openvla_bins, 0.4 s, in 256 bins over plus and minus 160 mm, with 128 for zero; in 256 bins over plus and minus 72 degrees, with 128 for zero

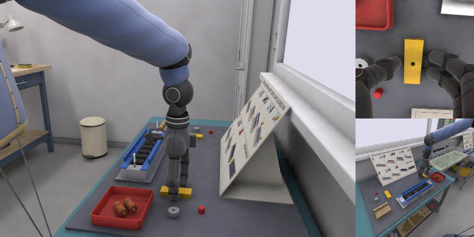R -4 186 771, -2 95 30, 15 -29 94, 45, tips 0 -35 177, 15 33 178, -15 33 178. Base. Camera 442, 1 -95 -30

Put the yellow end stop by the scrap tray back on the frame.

128 128 128 128 128 128 31 128 135 128 128 122 128 128 122 128 128 128 128
